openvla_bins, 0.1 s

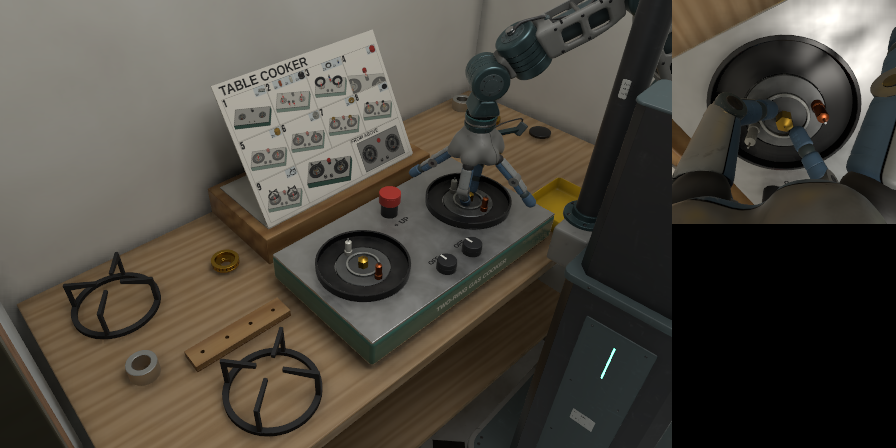R 280 -67 1213, 2 77 64, -45 58 -68, 27, tips 0 -23 158, 124 0 138, 0 23 158, -124 0 138. Base. Camera 832, -2 -77 -64

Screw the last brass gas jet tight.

128 128 128 128 128 128 27 128 128 128 128 128 128 128 128 128 128 128 128 128 128 128
